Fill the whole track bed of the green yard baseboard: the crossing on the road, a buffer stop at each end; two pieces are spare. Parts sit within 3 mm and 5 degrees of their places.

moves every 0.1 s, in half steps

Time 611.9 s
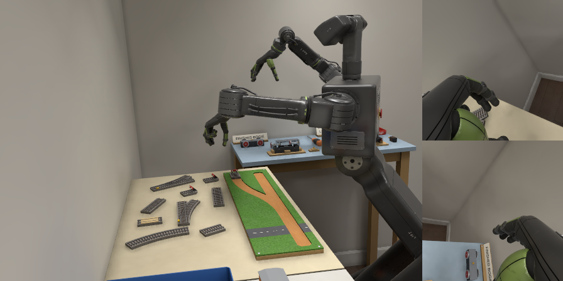C514 R560553730501600500409500541096t515488623i521606624m504606625r487607622l472604602e639553731 L499607658500600500586500449045t515483625i524423626m507423625r490460565l479460558e515552568

Lr500500501l500500501
hold
Ll501501501
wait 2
B498503500
B491512501
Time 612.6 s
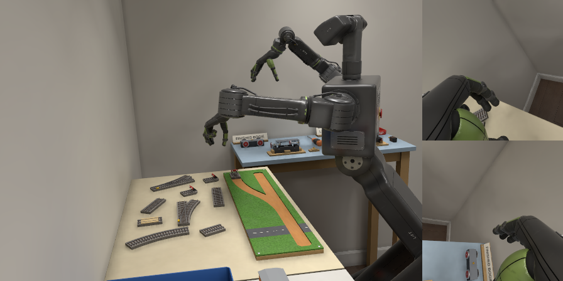C514 R560554729501600500409501541096t515488623i521606624m504606625r487607622l472604602e639553731 L499607658500600500585500448045t515483625i524423626m507423625r490460566l479461560e515552567

B481525501
B472536502
B468543502
B467544502
B470539501
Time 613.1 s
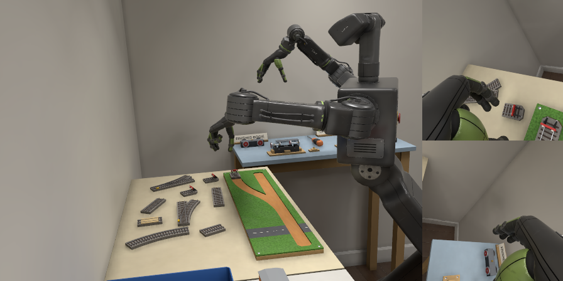C514 R565552701500600501409500541096t515488623i521606624m504606625r487607622l472604602e643553708 L504606629499600501586501449045t515483625i524423626m507423625r490460566l479461560e520552542

L499504511499500498500 B477530501
B487518501
hold
hold
hold
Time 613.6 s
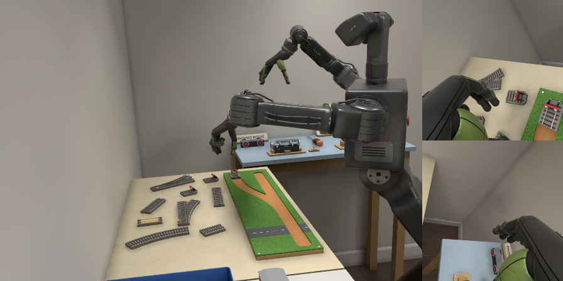C514 R566554696501600500409501541096t515488623i521606624m504606625r487607622l472604602e645553697 L506607624500600500586500449045t515483625i524423626m507423625r490460566l479461560e523552533

hold
hold
hold
hold
L500498500
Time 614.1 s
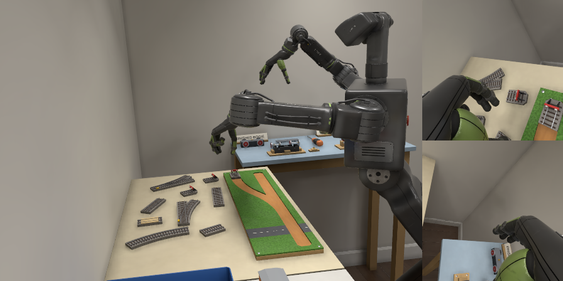C514 R566553695500600501409500541096t515488623i521606624m504606625r487607622l472604602e645553698 L506606623500600500586500449045t515483625i524423626m507423625r490460566l479461560e523552532

hold
hold
L497504500500506500500
L488516508500516500500
L470544529500540500500
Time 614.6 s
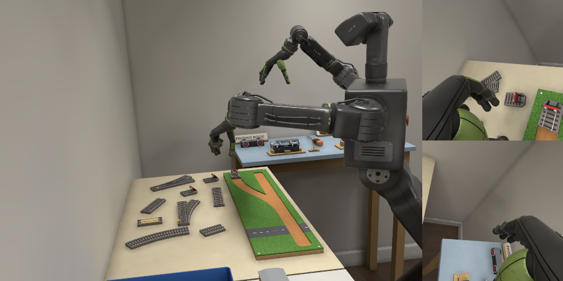C514 R566553695501600500409500541096t515488623i521606624m504606625r487607622l472604602e645553698 L504609625500600500581500441045t515483625i524423626m507423625r490460566l479461560e522554533

L456572549502564499500e500558524
L451576553503566500500e505554536
L454564548503560503500
L462556541503552503500
L474540531503538500500
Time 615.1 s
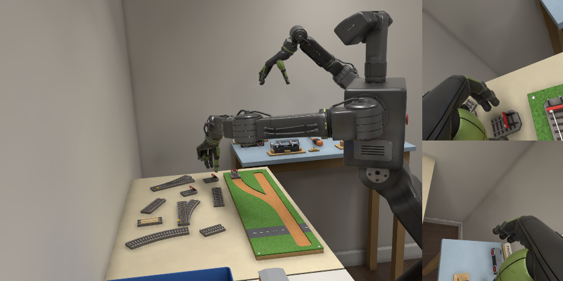C514 R566554695501600500409500541096t515488623i521606624m504606625r487607622l472604602e646553698 L492628638500600500539499408045t515483625i524423626m507423625r490460566l479461560e525568543

L485524519503526500500
L492510507
hold
hold
hold
hold
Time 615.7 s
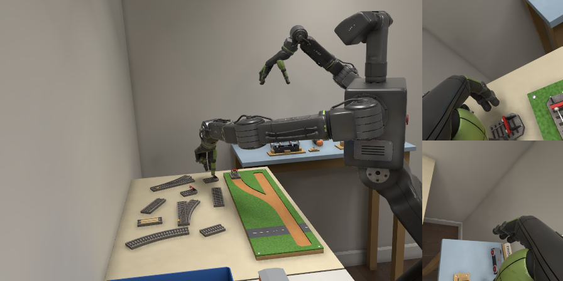C514 R566553695501600500409500541096t515488623i521606624m504606625r487607622l472604602e646553698 L490630640500600500531500405045t515483625i524423626m507423625r490460566l479461560e527573547

L502500496
L503512492
L504526486500498500500
L502534487
L502532493500498500500
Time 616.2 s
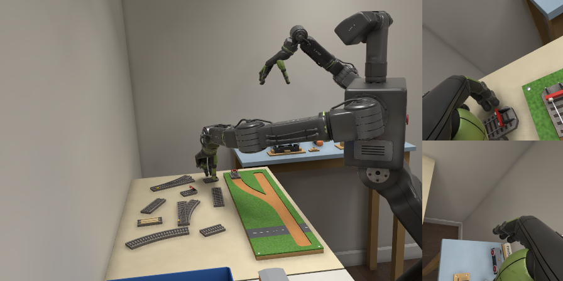C514 R566553695501600500409500541096t515488623i521606624m504606625r487607622l472604602e646553698 L490637638500600500532500405045t515483625i524423626m507423625r490460566l479461560e527576546

L502522499
L503512500t500495500i499506500m500505500
hold
Li500506500
L502502496500502500500t500495499i500507499m500505500
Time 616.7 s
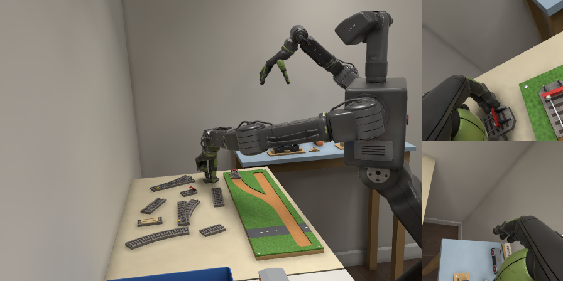C514 R566553695500600500409500541096t515488623i521606624m504606625r487607622l472604602e646553698 L490638638500600500532500405037t515480625i524428626m506428625r490460566l479461560e527577547

Lt500495499i500507499
Lt500499500i500502500m500505500
Lt500496500i500501500m500500499
L500502494500502500500t501491499i499503499m500502499r500499498l500499498
L500498494t501487498i499505499m500503499r500500497l500500497
L503478495500498500500m500504499l501500497
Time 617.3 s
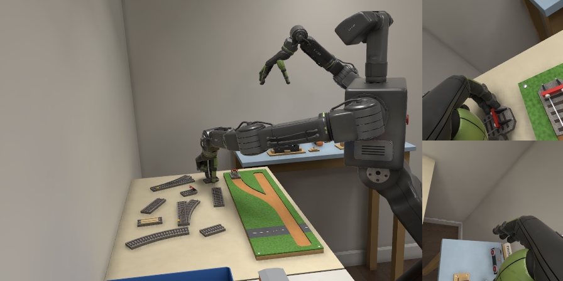C514 R566553695501600500409500541096t515488623i521606624m504606625r487607622l472604602e646553698 L491639638500600500531500405034t515480625i524431625m507430625r490460565l479461558e527578547

L509456498501494502500t501487498i500507499m499505499r500500497l501500497e489466488
R502496496 L524444497501482502500m499506498r500500497
L541446496500470500500i499508498r500500497l500500498
L556452494499458498500r500500497l500500498e494464487
L567464495499448498500e499478498
